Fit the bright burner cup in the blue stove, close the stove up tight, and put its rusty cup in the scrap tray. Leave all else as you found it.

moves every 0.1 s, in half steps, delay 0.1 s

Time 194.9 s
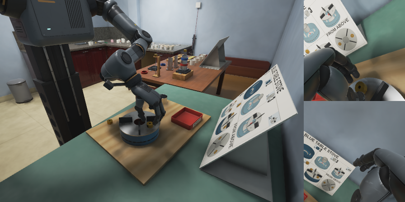C528 R517466376500600501583501444096t517487622i529606623m506607625r482607621e422442347 L497579364500600501414500551028t517476623i526431624m506431625r487460567e491520468

L503500501499614503500
L504498501499606503500e543424525
L504496499499598503500
L504496499499586503500
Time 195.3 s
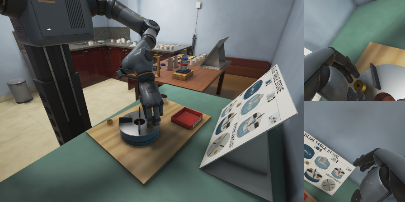C528 R517466376500600501583501444096t517487622i529606624m506607625r482607621e422442347 L497579365501600501470499595028t517476623i526431624m506431625r487460567e498510475

L506496498499572503500
L509496497499564503500
L505496496499560503500
L501496496501566502500e487530469
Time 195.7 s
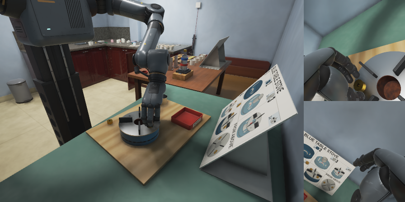C528 R517466376500600501583501444096t517487622i529606623m506607625r482607621e422442347 L498579365501600500532500595028t517476623i526431624m506431625r487460567e503493467

L498496494501576502500e473568465
L499498498501580502500
L499498498501572502500
L499498496501560502500
